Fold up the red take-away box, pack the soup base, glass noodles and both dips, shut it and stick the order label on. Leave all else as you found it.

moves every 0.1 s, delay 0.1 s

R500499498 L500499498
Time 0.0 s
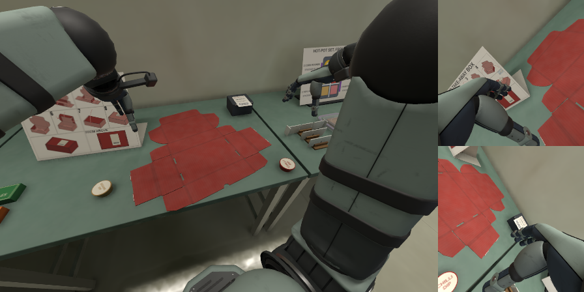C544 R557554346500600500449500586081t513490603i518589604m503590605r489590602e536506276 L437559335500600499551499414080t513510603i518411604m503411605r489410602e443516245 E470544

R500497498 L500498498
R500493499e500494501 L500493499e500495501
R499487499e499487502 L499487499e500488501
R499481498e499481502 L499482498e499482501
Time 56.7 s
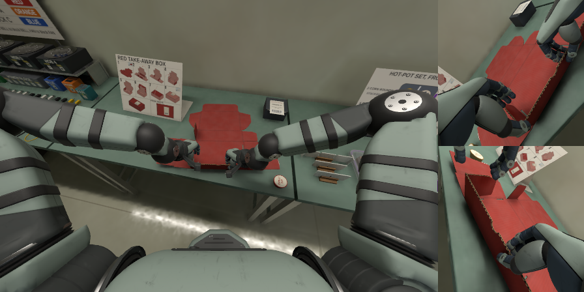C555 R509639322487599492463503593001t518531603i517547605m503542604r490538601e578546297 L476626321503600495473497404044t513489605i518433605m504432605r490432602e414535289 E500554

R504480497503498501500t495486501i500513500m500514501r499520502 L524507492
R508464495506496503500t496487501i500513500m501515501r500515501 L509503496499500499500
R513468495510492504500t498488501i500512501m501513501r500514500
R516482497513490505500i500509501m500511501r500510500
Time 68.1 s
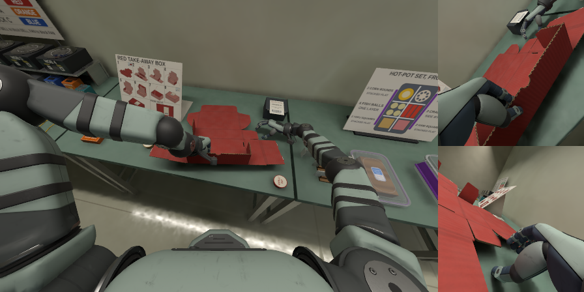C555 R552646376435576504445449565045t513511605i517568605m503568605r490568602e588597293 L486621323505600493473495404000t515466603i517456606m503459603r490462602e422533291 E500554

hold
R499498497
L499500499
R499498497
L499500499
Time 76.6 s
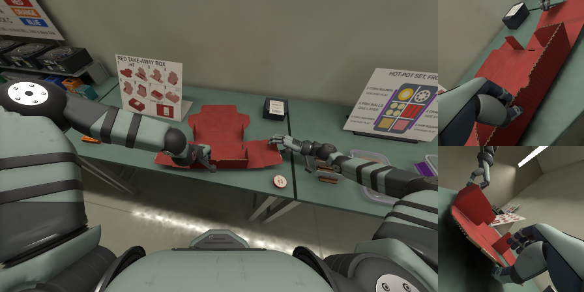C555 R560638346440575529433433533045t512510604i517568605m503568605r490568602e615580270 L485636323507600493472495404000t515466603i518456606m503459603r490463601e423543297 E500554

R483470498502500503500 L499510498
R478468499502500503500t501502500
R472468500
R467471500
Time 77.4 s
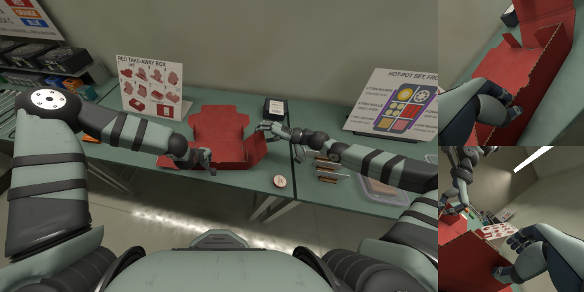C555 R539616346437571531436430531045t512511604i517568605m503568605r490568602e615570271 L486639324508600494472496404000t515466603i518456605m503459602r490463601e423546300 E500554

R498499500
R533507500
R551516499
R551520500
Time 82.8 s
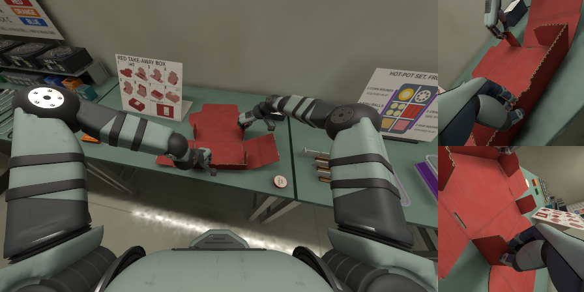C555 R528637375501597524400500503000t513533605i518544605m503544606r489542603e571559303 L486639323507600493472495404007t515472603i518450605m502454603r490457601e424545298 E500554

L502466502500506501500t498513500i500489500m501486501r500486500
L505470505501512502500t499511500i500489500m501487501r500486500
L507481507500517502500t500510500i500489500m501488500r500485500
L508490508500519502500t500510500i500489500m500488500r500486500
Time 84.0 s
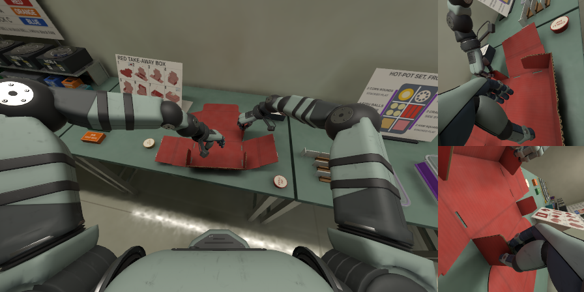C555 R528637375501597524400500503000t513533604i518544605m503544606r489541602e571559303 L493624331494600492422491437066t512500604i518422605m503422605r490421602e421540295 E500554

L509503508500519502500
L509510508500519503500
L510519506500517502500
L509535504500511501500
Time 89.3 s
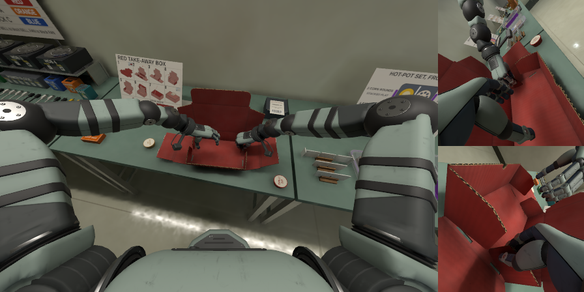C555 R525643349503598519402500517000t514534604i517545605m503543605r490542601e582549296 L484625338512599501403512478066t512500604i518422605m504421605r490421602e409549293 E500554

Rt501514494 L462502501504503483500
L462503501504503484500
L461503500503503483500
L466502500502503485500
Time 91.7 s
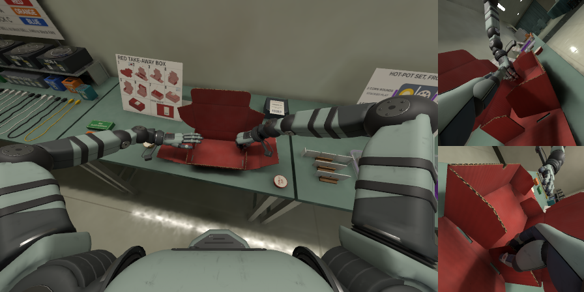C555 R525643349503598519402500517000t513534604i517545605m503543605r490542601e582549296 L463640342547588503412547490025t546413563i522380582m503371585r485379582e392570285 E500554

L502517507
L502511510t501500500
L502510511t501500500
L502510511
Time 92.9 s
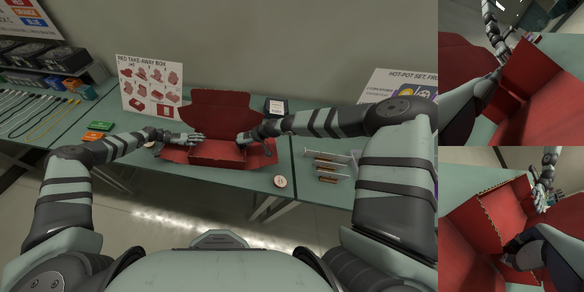C555 R525643349503598519402500517000t513533604i517545605m503543605r490542601e582549297 L464651354548588504413548490022t544411560i522380581m503371585r485379582e403583294 E500554

L500507497
Lt506505504
Lt506505504
Rt499512496m500495498 Lt506505505
Rt499505498i500498499m500498499r500499500 Lt506505505
Rt500499500i500501500m501500500r500501500 Lt506505505
Rm500501500 Lt506505505
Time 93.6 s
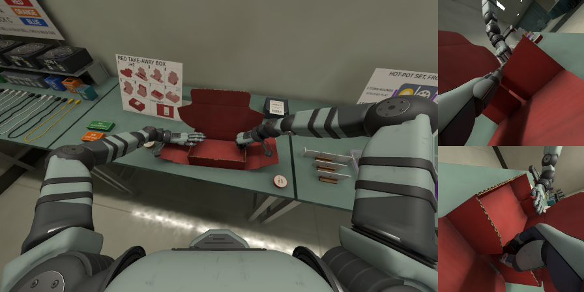C555 R525643349503598519402500517000t513533604i517545605m503543605r490542602e582549297 L464651354548588503413548490023t543411561i522380581m503371585r485379582e403583294 E500554

Ri500501500m500501500 Lt507505505
Rt500500499i500501500m500501500r500502500 Lr500501501
Rt500498500i500503500m500503500r500503500 Lt507506505
Rt500494500i500506500m500508500r500508500
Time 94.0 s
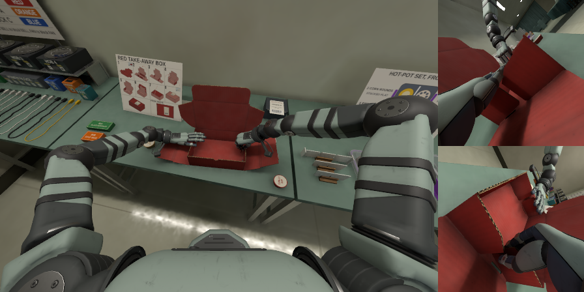C555 R525643349503598519402500518002t513531604i517546605m503545605r490543602e582549297 L464651354548588503413548490024t547412562i522380581m503371585r485379581e403583294 E500554

Rt500491500i500509500m500511500r500511500 Lt506506505
Rm500509500 Lt506505504
Rr500507501 Lt505506505r501500501
Ri500502500
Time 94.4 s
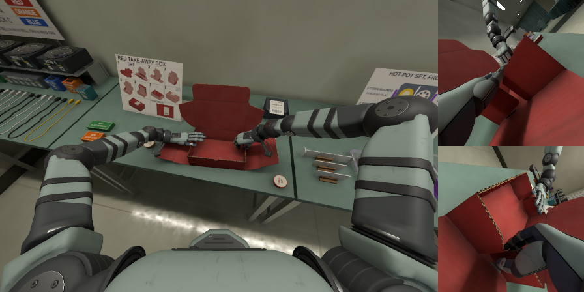C555 R525644349503598519402500518019t513524604i518554605m503555605r490554601e582549297 L464650354548588504413548490025t547413563i522380581m503371585r485379582e403583294 E500554

hold
Lt506504503r501501501
R500498500 Lt507505503
R499484500 Lt506504502r500501502
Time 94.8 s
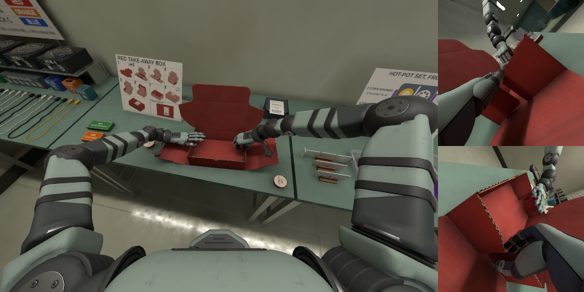C555 R525644349503598519402500518022t513522604i518556605m503556605r490557602e582549297 L464650354548588504413548490025t547413563i522380581m503371585r486378581e403583294 E500554

R500466499e505482490 Lt505504502
R505457497500500501500e512479484 Lt506504502
R514458496499499503500 Lt506504502r500501502
R530471493497498507500 Lt505503502r499502502
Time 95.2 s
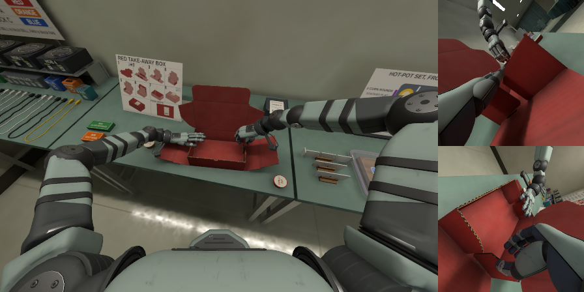C555 R526632349503598519402499518022t513522604i518556605m503556605r490557602e584543292 L465650354548588504413548491025t546413564i522380581m503371585r486376580e403583294 E500554

R546487489496498510500 Lt505503502r499503503
R555497487495498512500 Lr499503504
R558500487495498512500 Lr498502502
R557500487495498512500 Lt505503501r498502502
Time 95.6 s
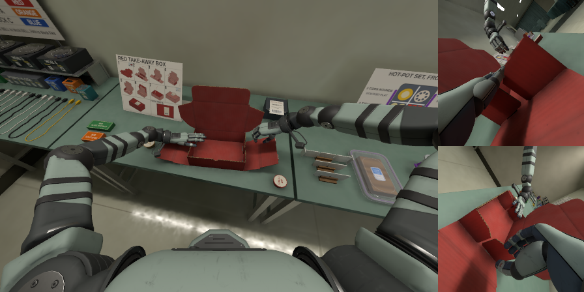C555 R545624344487598513402485515022t513522604i518556605m503556605r490557602e598543282 L464650354548588505413548491025t547413563i522380581m503371585r486378582e402583294 E500554

R555500487496498512500 Lt505503502r498502501
R552507489496498514500 Lt505503501r498502502
R548516491497498515500 Lr498501501
R535526497498498514500
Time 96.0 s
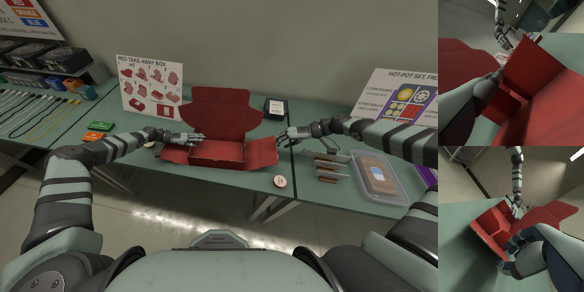C555 R565625340470595508406470514022t513522604i518556605m503556605r490557602e611552273 L464650354548588505413548491025t548414563i522380581m503371585r486379583e402583295 E500554

R519533502500498512500 Lr498501500
R508536504501499511500 Lt505503500r498501500
R503525502501500507500 Lt505502500r498501500
R501511499 Lr498501499
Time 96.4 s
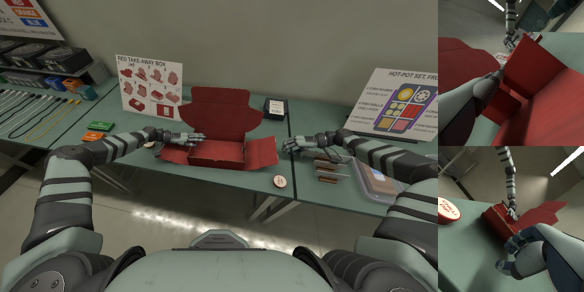C555 R575639340451587506414451511022t513522604i518556605m503556605r490557602e613572274 L464650354548588505413548491025t546413563i522380581m503371585r485378582e402583294 E500554

Lt507503500r498501499
Lt505503501r499501499
R498499500 Lt505503501r499500498
Lt504502501r499499497
Lr499499496
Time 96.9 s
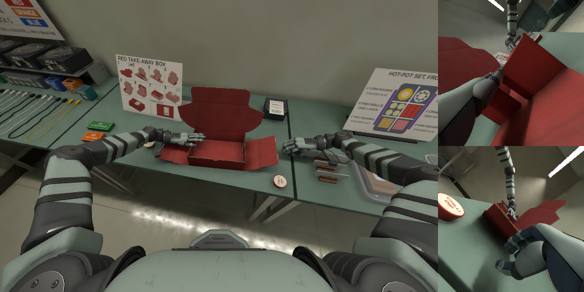C555 R575640340451587506414450511022t513522604i518556605m503556605r490557602e613575275 L464651354548588505413548491024t546413562i522380581m503371585r485378582e402583294 E500554

R498499500 Lt504502502
Lt505503502r499499495
R498499499 Lr500500498
hold
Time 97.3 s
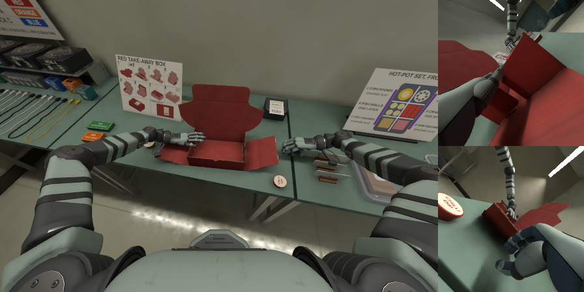C555 R575640340451587506414450511022t513522604i518556605m503556605r490557602e613575275 L464651354548588504413548490024t547412561i522380581m503371585r484377578e402583294 E500554

Lt505504503r501501502
Lt505504503r501501502
Lm500501501r501501503
R496500499t500497500i500503500m500503500r500503500 Lt504504503
R488504498t500494500i500507500m500507500r500506500 Lr501501503
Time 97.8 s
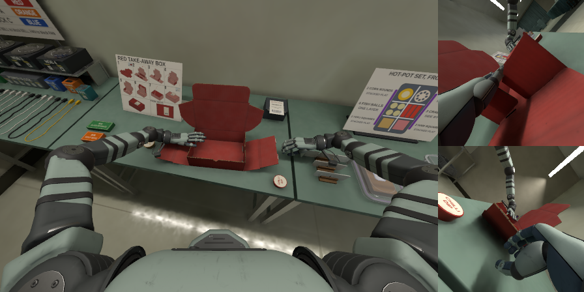C555 R575640340451587506414450511022t513522604i518556605m503557605r490557602e613575275 L464651354548588504413548490024t547413562i522380581m503371585r484377578e403583294 E500554

R480504498t500491500i500509500m500509500r500509500 Lt504504503m500501501
R478494500t500489500i500510500m500510500r500510500 Lt504503503r501502503
R478483501i500507500m500507500 Lt505503502m500501501
R478477501 Lm500501502r500504504
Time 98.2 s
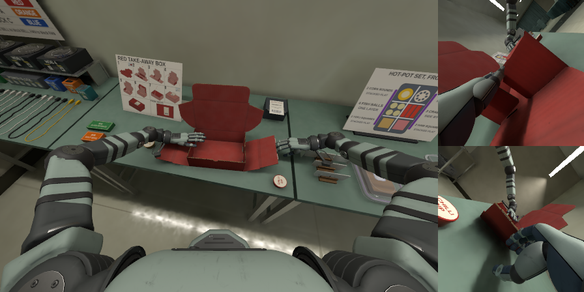C555 R568639340451587506414450511043t513512604i518567605m503567605r490568603e612573276 L464651354548588504413548491025t548413563i522380581m504372586r486377579e402583294 E500554

R478477502m500503499 Lt503503503m500500501r500504505
R475479503 Lt503503502
R473483503m500502500 Lm500499500
R470486503 Lt503503502m500502502
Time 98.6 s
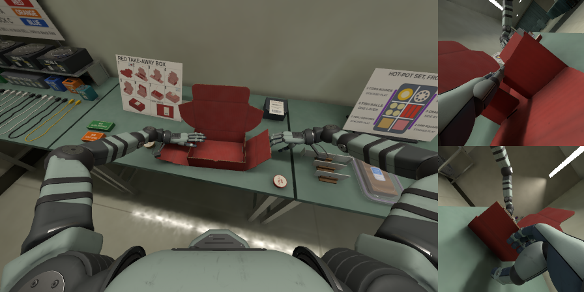C555 R558631341451587506414450511049t513509604i518569605m503570605r490570602e612567276 L464651354548588505413548491025t547413563i522380581m504371586r486379582e402583294 E500554

R469489503 Lt503502502m500503503r499502503
R467489503 Lt506503501m500500499
R466489504 Lt505502500r499501501
R466491504m500499500e491497510 Lt504502501m499496495r499501501
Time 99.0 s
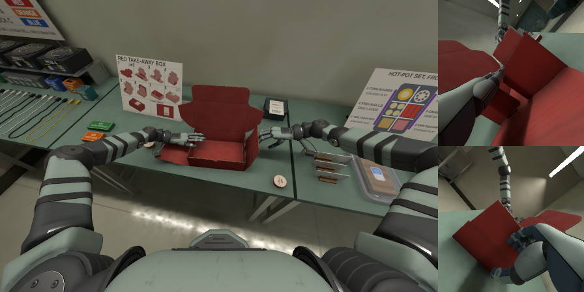C555 R545626342451587506414450511049t513508604i518569605m503571605r490570602e609563279 L464651354548588505413548491024t547413564i522380581m504374590r485379582e402583294 E500554

R466494504e490499511 Lt504502500m499497495
R466499503500500499500e488501514 Lm499497495
R468506504500500497500m500501500e484500517
R475514503500500495500 Lm499498495
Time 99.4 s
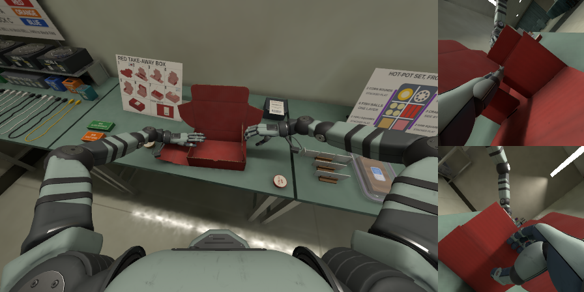C555 R531624344452587506413451511048t513508604i518568605m503569605r490570602e605562284 L464651354548588505413548491024t546413563i522380581m504372587r485378582e402583294 E500554

R482521503499500492500i500503500 Lt506503501
R488525502499500489500i500504500 Lm499501499
R492526502499501487500i500503501m500501501 Lm499500500
R494525501498501486500i500501501 Lt506503500m500501503
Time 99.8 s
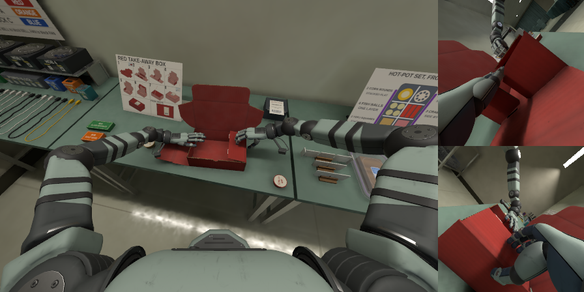C555 R525633345463593505408462512049t513508604i518570605m504570605r490570602e598561290 L464651354548588505413548491025t546413563i522380581m503371584r485378581e403583294 E500554

R495525501497500485500i500499500m500500501 Lm501502503
R496524500498500484500 Lt507503500m501500501
R498520500499500485500m500498500 Lr500502503
R499511500499500491500
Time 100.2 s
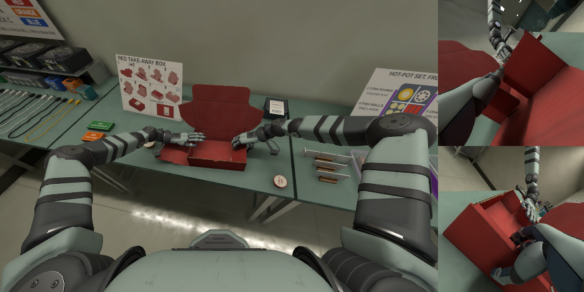C555 R523643345483599503402483513050t513508604i518571605m504571606r490570602e589558295 L464651354548588505413548491025t547413562i522380581m504371586r485377581e403583294 E500554

R500504500i500499500m500498500 Lt505503501
Lt503503502r499503503
hold
Ri500498500 Lt503503502
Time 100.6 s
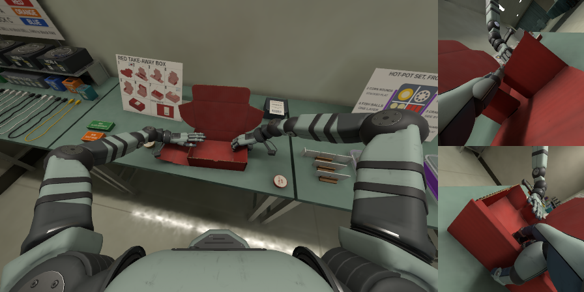C555 R523645345488599502402488513050t513508604i518570605m504570606r490570602e586557297 L464650354548588505413548491025t547413562i522380581m504371586r486378581e403583294 E500554

Lt499501503r499503504
R500501499500500499500t500503500i500499500r500497500 Lt497501504
R499503498500501497500t500506500m500500499r500495500
R498505496499501496500i500501500r500495500 Lt500501503
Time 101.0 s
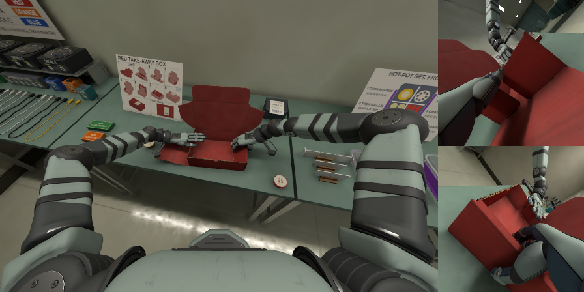C555 R524645345489599502402489513048t513510604i518570605m504570606r490569602e586557297 L464651354548588505413548491024t543413563i522380581m504371586r485378581e403583294 E500554

R498506496499500495500t500501500i500499500r500500499 Lt500501502r499504504
R499505496499500496500t501513499i500492500m500496500r500498499 Lt499501501
R500503498499500497500t503529493i500483498m500491499r500496499 Lt500501501
R502503498t505541485i499476495m500487498r500494500 Lr499502502
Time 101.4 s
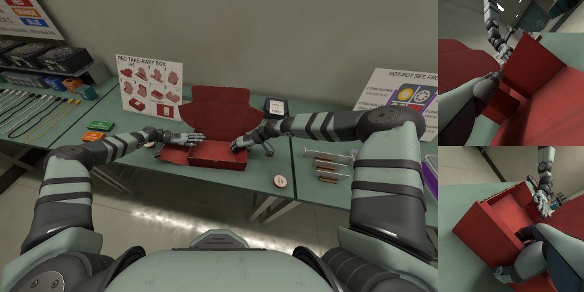C555 R523646344494600501401494514045t512512604i518568605m504569605r489567602e583555298 L464651354548588505413548491024t540412564i522380581m504371586r485379583e403583294 E500554

R502501499500500499500r500495500 Lt502501501
R502499500500500499500t503527487i499480493m500488497r500495500 Lt502501500r499501501
R502498500500500499500t502517492i500482493m500490498r500495499
R503499500500500498500t502518491i500479491m500491498r500495499 Lt502500500
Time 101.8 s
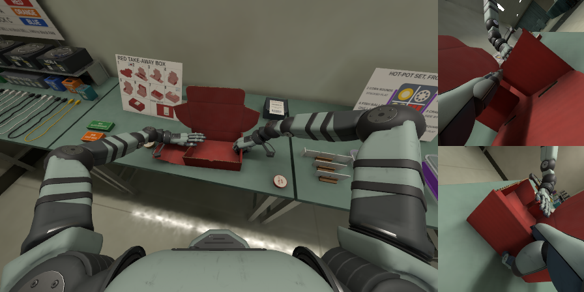C555 R525648343497600500401497514004t514537599i517553603m503555602r489560601e583555298 L464651354548588505413548491024t539412564i522380581m504371586r484379582e403583294 E500554

R505500500t502520490i500478491m500491498r501496500 Lt503500500r500501502
R506501499t502521489m500490497 Lt503501499r501502502
R507501498500500499500t502522488i498477490m501489496r500497500 Lt502501499m500500499
R507501499t503523487i500476489m501489496r500496499 Lr500502503
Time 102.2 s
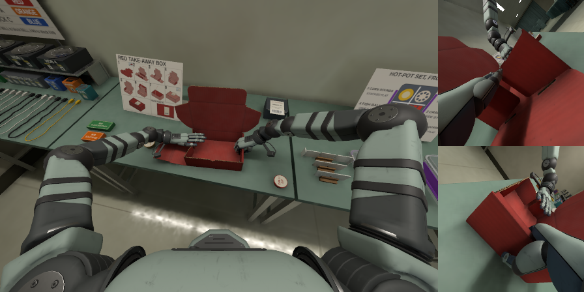C555 R526648343499600500401499514004t513537601i516552604m503554604r490555601e583554298 L465651354548588505413548491023t539411563i522380581m504371586r485378581e403583294 E500554

R505500499501500502500m501489496 Lt504501500m499500500r500502503
R504500499501500505500
R504500499501501507500 Lt505501500m500500501r499504505
R504499499500501507500 Lt504501500
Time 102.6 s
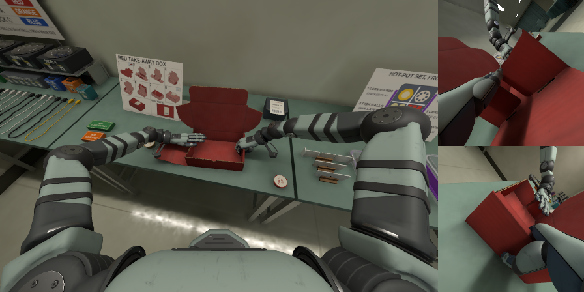C555 R527647343494600501401494514003t513536601i518552604m504553604r490554601e585555297 L465651354548588506413548492023t540411562i522380581m503371585r486377581e403583294 E500554

R503499499501500507500m500489495r500497499 Lr498504504
R503499499501500507500 Lt502501501m500500499r498505505
R503499499501500507500 Lm500501500
R503499499501500507500t502523487m501488494r500496499 Lt503501501m500499499r499502502
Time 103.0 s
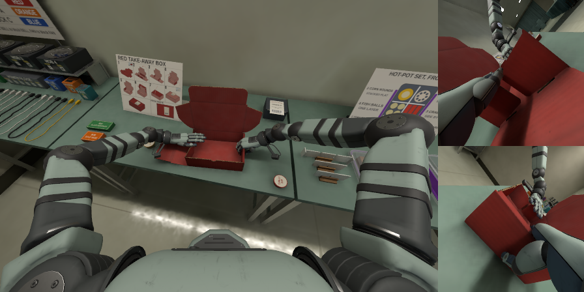C555 R527647343484599502402484514003t513537601i518552604m503553604r490554601e589558296 L464651354548588506413548491023t541411561i522380581m504371586r485379583e403583294 E500554

Lt502501502m500499500
hold
Lt500501502m500501501
R501498500 Lt500501501m500502502
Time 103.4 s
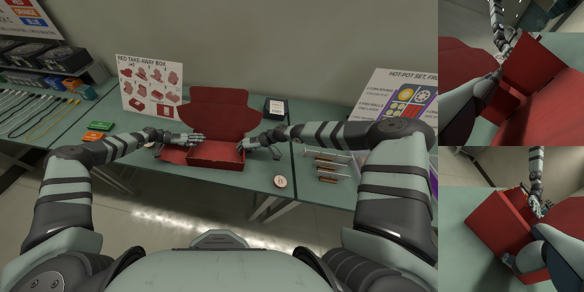C555 R527647343481598503403481514003t513536601i518551604m505552604r490553601e591560295 L464651354548588505413548491023t542411562i522380581m504370585r485379583e403583294 E500554

Lm500501501
Lt501502501m500500499
R501499500500500500500 Lm500500499
R500499500499500496500 Lt502501502r499501502
R499499500499500492500t502523487i499478489m499488493 Lt505502502
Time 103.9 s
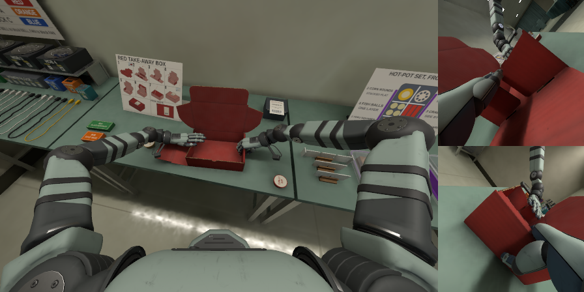C555 R527647343483598502402483514003t513536601i518551604m505552604r490553601e591560295 L464651354548588505413548491023t539411562i522380581m504372586r485379582e403583294 E500554

R498500500499500490500e488492505 Lt503501502r499502502
R498501501499500490500 Lr499502502
R498501501498500490500 Lt501501500r499503503
R498501501498500489500
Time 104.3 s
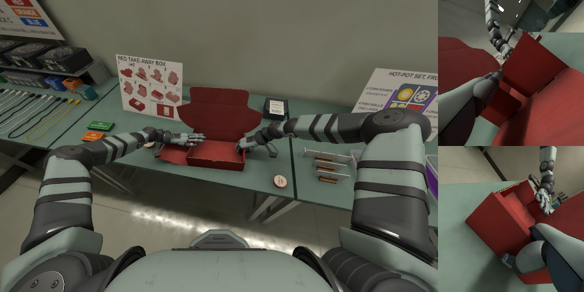C555 R527648343497600501401497514003t512535602i516550604m502551603r490553601e586556297 L464651354548588506413548492023t541412564i522380581m504372585r485378582e402583294 E500554

R498502501499501488500 Lr499503503
R498502500499501490500 Lr499502501
Rt502526486i500480490 Lt503500500
Lt504500499r499501500
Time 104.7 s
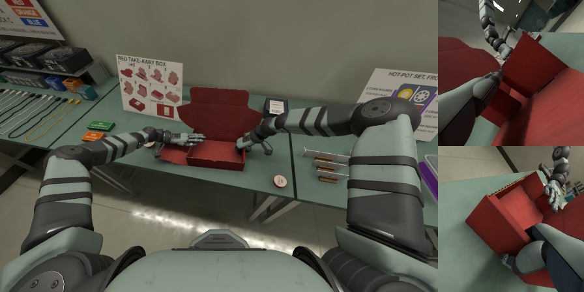C555 R527648344512599499402512514004t512533602i516549604m502550603r490551600e578551300 L464651354548588506413548492023t539412563i522380581m504372585r485379583e403583295 E500554

Ri500482491 Lt503500499r499501499
Lt501500499r499501499
Lr499501499
Lr499501498
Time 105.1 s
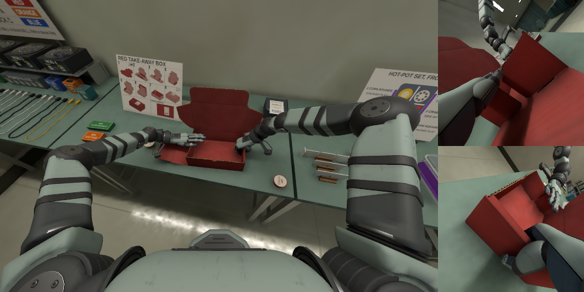C555 R526648344512599498402512514004t512533602i516549604m502550602r490551600e577551300 L464651354548588506413548492023t541411562i522380581m504372585r485379583e402583295 E500554

Lt501500501r499500498
R501502501500500501500t501521490i502486494m502491495 Lt502501501r499500497
R501504501501500506500t500514494i502490496m501493496r500501501 Lt501501502r499498496
R502505500502500510500t500508497i502495498m501496498r500502501 Lt502502502m500501501r499497495
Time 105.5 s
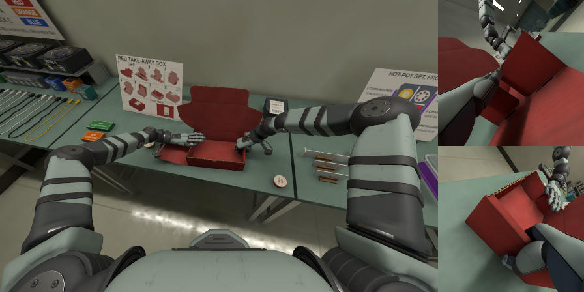C555 R527648343511599498402511514004t511533602i515549604m503550602r490551600e578551299 L464651354548588505413548491022t540410561i522380581m504372585r485378580e403584294 E500554

R502506499502500512500t500504499i501498500m500500501r500501501 Lt502502502r500501501
R502507499501500512500t500502500i501500501m500502502 Lt502502503r500502503
R502508499501500512500t500501500i500501501m500503502 Lm500500501r501503504
R501506499502500510500i500499500m500501501 Lt501502503r501502503
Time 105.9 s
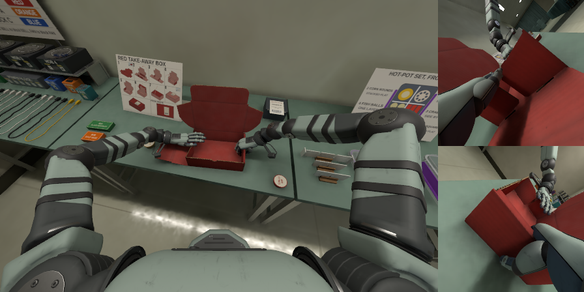C555 R526649344494600501401494514008t511531603i518550605m503551604r490553602e585556298 L464651354548588504413548491022t540411561i522380581m504372586r484378579e403584294 E500554

R502505499501500506500i500499500 Lm500501502r501501503
Rt501503500i500499500 Lt502502502m500500501
Ri500500499r500501500 Lr500501503
Lm500499499r500502503
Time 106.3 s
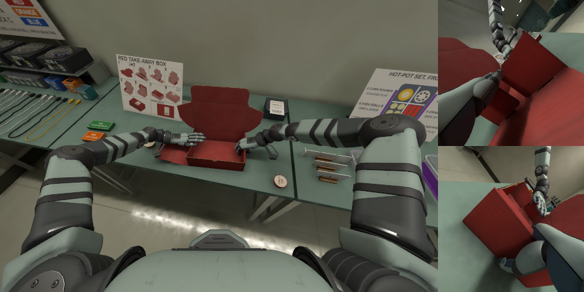C555 R526649344487599503402487514012t511527604i518551605m503552604r490553602e588560297 L465651354548588505413548491023t539411563i522380581m504371586r485378580e403583295 E500554

Rt501504499i499500500 Lt502502502m500502502r500502502
Ri500500501 Lr500502503
Rt501503499 Lt502501501m500500499r500502503
Lm499498497
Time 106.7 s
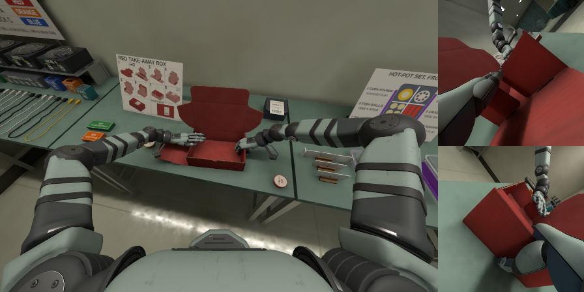C555 R526649344488599503402487514013t512527605i518552605m503553604r490554602e588560297 L465651354548588505413548491022t539411563i522380581m504374589r485378581e403583295 E500554

Lm499497496
R503502498t500502499 Lm499497495r500502502
R503494498t500501500 Lt503501500
R503485498t500499500i500501500m500501500r500501500 Lm500497495r500502502
R503476498500500503500 Lt502501500m500497495
